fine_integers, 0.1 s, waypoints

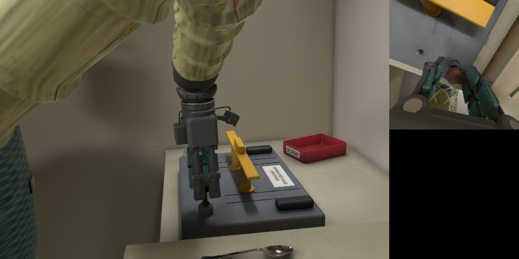R 526 -112 66, 0 0 -100, -16 -99 0, 46. Base. Camera 306 -788 380, 29 92 -27, 95 -32 -8
52634,-11249,6583,-31292,2472,-14,4592,0,0,0

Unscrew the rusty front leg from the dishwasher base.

52718,-11304,6626,-29865,9668,4,4595,27,1,5
